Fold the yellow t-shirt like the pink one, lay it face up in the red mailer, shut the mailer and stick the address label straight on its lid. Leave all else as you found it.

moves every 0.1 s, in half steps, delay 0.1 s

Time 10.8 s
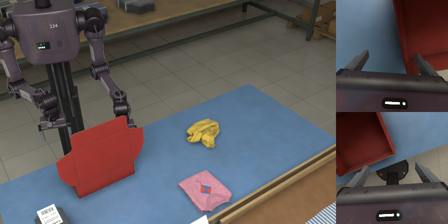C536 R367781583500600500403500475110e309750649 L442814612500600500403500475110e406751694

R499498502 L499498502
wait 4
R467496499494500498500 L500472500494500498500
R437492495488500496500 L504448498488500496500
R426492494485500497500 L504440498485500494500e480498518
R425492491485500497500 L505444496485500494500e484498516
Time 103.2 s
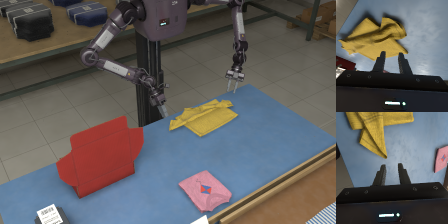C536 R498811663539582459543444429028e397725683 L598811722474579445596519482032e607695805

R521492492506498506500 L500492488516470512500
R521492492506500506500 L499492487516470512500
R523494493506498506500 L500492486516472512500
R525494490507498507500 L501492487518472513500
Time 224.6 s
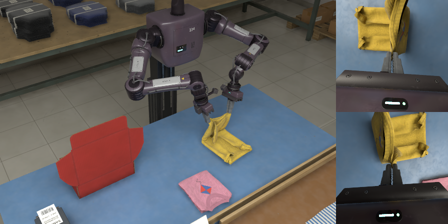C536 R552794628528596501551486415003e461733618 L583794647487596475443513581003e631730726

hold
hold
hold
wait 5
R507500490502500501500e512488493 L508500491502500501500e499488490
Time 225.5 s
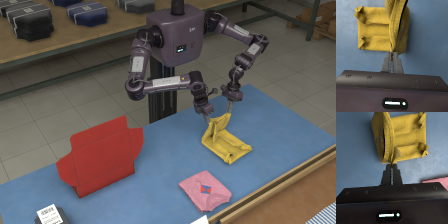C536 R552794628528596501551486415003e461733618 L582794648487596475443513581003e631730726

R517502478505498503500e522476488 L517502478505502503500e501476479
R520504473505498503500e528472487 L521504471505502503500e500470474
R520506473505498503500e526472489 L521506471505502503500e499472473
R519506474503498502500e525474490 L520506473503502502500e497474472
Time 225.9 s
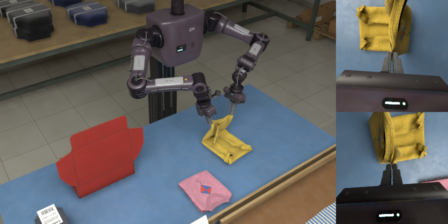C536 R555795624526597504552490415003e464729617 L586795643485596478444510582003e631726723

R517508478503498502500e529476492 L519508474503500502500e496476473
R517510478505498503500e530476494 L518510476505500503500e491486473
R518510476505500503500e532478495 L519510474505502503500
R518512476503500502500e533488497 L519512474505502503500
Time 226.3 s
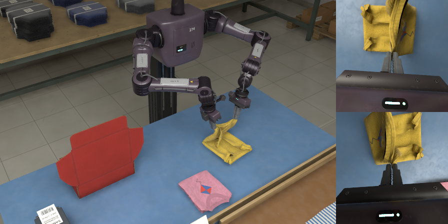C536 R559797618523597508554494416003e470723615 L590797637483597482444506583003e630721717

R518512476503498502500 L518514476503502502500
R518512476505498503500 L518514476503502502500
R517514478505498503500 L518514476505500503500
R517518478505498503500 L519516474505500503500
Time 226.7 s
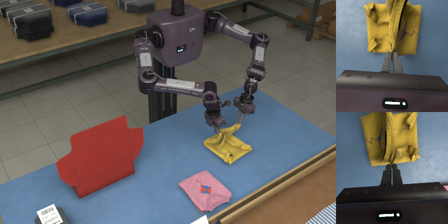C536 R564800612521597512554499416003e477722615 L595801631480597486446501584003e627721711

R518520476505500503500e548492507 L519518474505502503500e472490458
R519522474505500503500e554486509 L519522474505502503500e468484453
R519524474503498502500e559492512 L520526473503502502500e463492450
R518528476505498503500 L519528474505502503500
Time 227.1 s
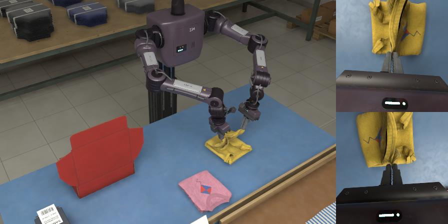C536 R568805606518597517555504417003e487720616 L599805625477597490447496584003e622720703

R516528479505498503500 L517530478505500503500
R512530482505498503500 L515530481506500502500
R510528485504498505500 L511530486506502502500
R508526488502500504500 L508526491503502502500e411514442
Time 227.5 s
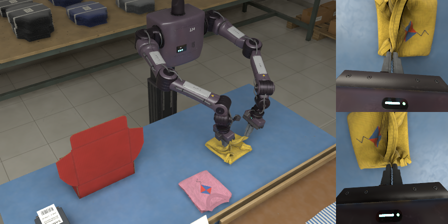C536 R572812600516596521556509418003e500721620 L604812619474597495448491585003e611721692

R504524493502500501500 L509524494502500501500e409518453
R502526497502500501500e577518562 L510520492e422522466
R503522495e568518561 L505516492
R506518494500500500500 L504522501502500501500
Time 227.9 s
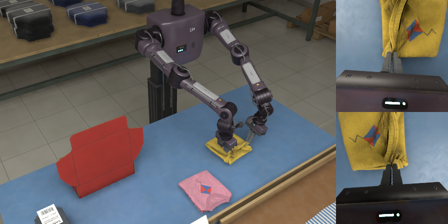C536 R574819597513596524557512419003e515724630 L606819615473596497449488585003e593724682

R500522500502500501500 L504526505
R495516504 L501516506502500501500
L498504506
R491498503
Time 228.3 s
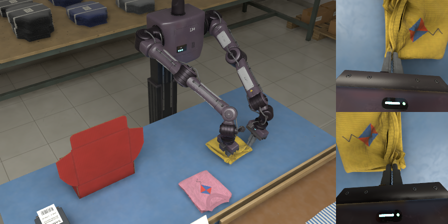C536 R576823596513596525557513419003e520727637 L607824613472596498449487585003e590728682

R491498506500500500500
hold
hold
hold
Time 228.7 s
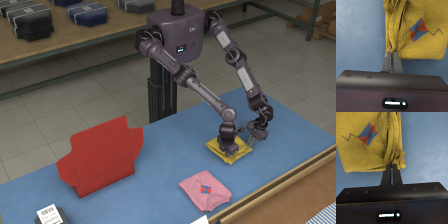C536 R576824596513596525557513419003e520727636 L607824613472596498449486585003e590728682

hold
L497496508
hold
R494498506 L497500508e506500502
R495506504497502498500e494502494 L498506506497498498500e512496503
R495512504493502496500e487500487 L501510506493498496500e514498504
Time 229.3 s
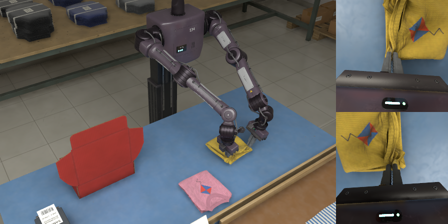C536 R576824596513596524557513419003e520728636 L607825613472596498449487585003e591728683

R494510501492502495500e480498482 L499508504492498495500
R496504502492502495510e480496480 L499506504492498495510
R496500502493502496506 L501502503493498496506
R497498501493502496514 L501498503493498496513
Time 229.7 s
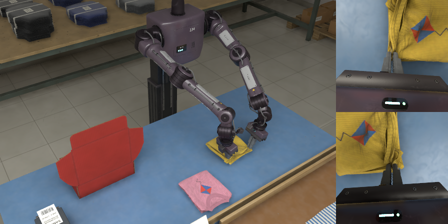C536 R577827595517597519556506417003e515726632 L608827613476597492447494585003e595726684

R497496501493502496500 L499496502493498496500
R498494499493502496512 L502496501493498496512
R501496498493502496500 L502498501493498496500
R501498498493502496524 L503496499493498496524
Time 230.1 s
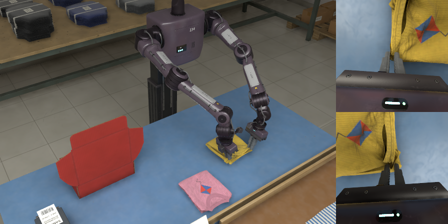C536 R577827593520597513555500416018e509725627 L609827611479597487446499584010e601724686

R501498498493502496500 L504496498493498496500
R502498494493502496500 L503498495493498496500
R505498489490502493500 L505498492490496493500
R507496485487504491500 L509496487487496491500
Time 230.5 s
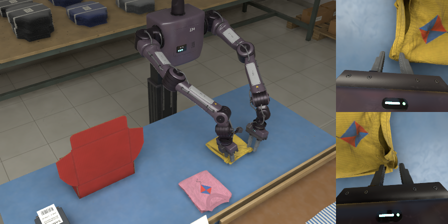C536 R579827592524597508553493416034e506725625 L610827609483597482444506583033e604724688

R511496483485504490500 L513494484485496490500
R512496482485504490500 L511496483485496490500
R510496485485506490500 L511496486485496490500
R505494489487504491500 L508494491485496490500
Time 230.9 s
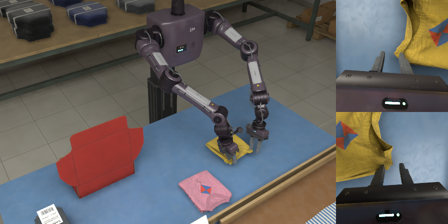C536 R581826587531595496550480415034e501725622 L613827605491595471443519580033e609723691

R499490494490502493500 L506490499488496492500
R495482497493502493500 L507482504492498495500
R489472495494502494500 L506472509492498497500
R483464496493502496500 L508464513492498497500
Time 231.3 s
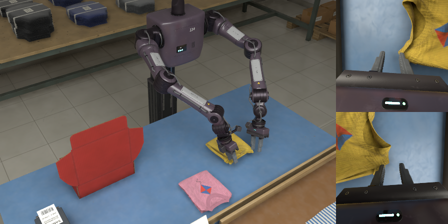C536 R581824585536593488546472416034e495725620 L615824604497593463442529576033e614722696

R479456496493502496500 L512458518493498496500
R475452498493502496500 L515450521493498496500
R471446498493502496500 L514446526495498497500
R471450500495502497500 L513450525495498497500
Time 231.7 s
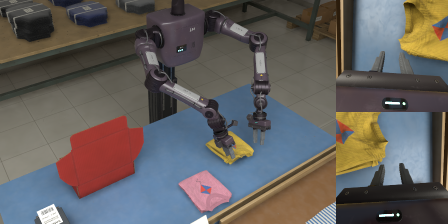C536 R577814584539591483544466417034e485720615 L618814608500591458442534574033e623716703

R484470502 L505472515
R496492502
L500500500
hold
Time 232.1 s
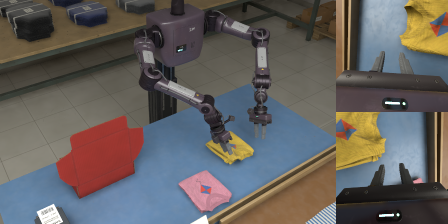C536 R574809584539590481543464417034e479717614 L619809610501590456442536573033e627713708

hold
R498496503e509494501 L497496505
R496488502e509486501 L499486504e494492494
R499472502e509476501 L501472503e495478492
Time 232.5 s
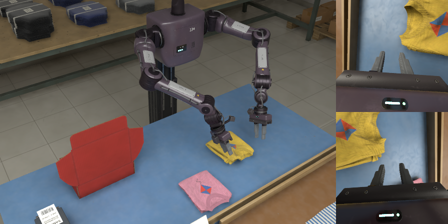C536 R574809584539590481543464417034e479716614 L619809610501590456442536573033e627713708

R499460502e507466500 L499460502e495466492
R498450503e504462501 L498450503e496462495
R498450503e506460502 L498450503e496460495
R498456503e509458501 L498456503e495460492
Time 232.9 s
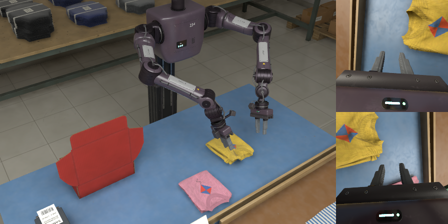C536 R574799584540590481543464417034e479709613 L619799610501590456442536573033e627705709

R499464502e509466501 L499464502e494468491
R499466502e508470503 L499466502e495472492
R497464501e508466503 L499464502e494468494
R497458501e508462503 L499458502e495462492
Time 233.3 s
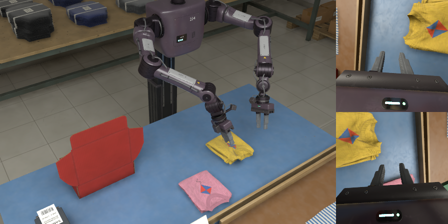C536 R574791584539590481543464417034e479700613 L619791610501590456442536573033e627697709

R498456503e509462501 L498456503e495462492
R498460503e509464501 L498460503e495466492
R499472502e511472502 L498472503e494472491
R499486502e512482503 L499484502e492484490
